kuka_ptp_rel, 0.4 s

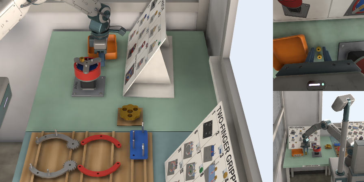R joints -46 58 4 76 -5 45 51, 473 464 21, 0 1 -100, 1 -100 -1, 28. Torso joints 497. Base. Camera 631 -1023 1104, -1 77 -64, 100 1 0

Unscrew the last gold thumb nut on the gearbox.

PTP_REL {A1 -4.52, A2 -6.80, A3 -7.69, A4 2.92, A5 8.13, A6 3.88, A7 25.75}
